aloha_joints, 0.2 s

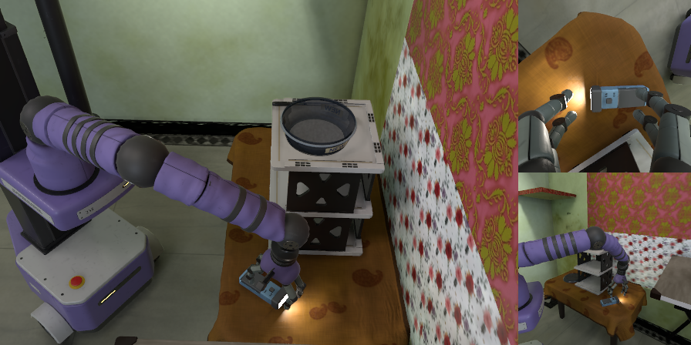R joints 6 71 37 68 -39 61 -148, 627 137 85, -14 -1 -99, -99 -4 14, 89, tips 18 -53 146, 18 52 147, -18 52 147, -18 -52 147. Torso joints 273. Camera 998 -410 1146, -43 56 -71, 79 61 1
[0.098, 1.242, 0.641, 1.186, -0.679, 1.069, -2.584, 0.71, 0.018, -0.053, 0.146, 0.018, 0.052, 0.147, -0.018, 0.052, 0.147, -0.018, -0.052, 0.147, 0.273]

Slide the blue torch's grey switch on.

[0.111, 1.178, 0.662, 1.204, -0.654, 1.119, -2.589, 0.79, 0.018, -0.058, 0.146, 0.018, 0.058, 0.147, -0.018, 0.058, 0.147, -0.018, -0.058, 0.146, 0.273]
